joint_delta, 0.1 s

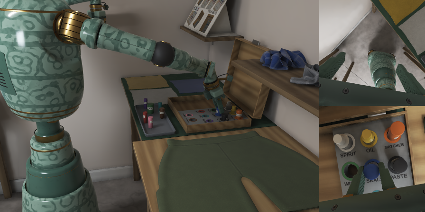R joints 70 48 -86 52 88 -60 57, 590 -503 62, 30 -17 -94, -50 -87 0, 29. L joints 100 48 -82 95 139 -127 92, 492 269 339, 0 0 -100, 0 -100 0, 110. Torso joints 384. Base. Camera -556 -1243 630, 66 65 -38, 70 -72 -1

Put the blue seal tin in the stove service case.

R494494502487499509491498 B500500500
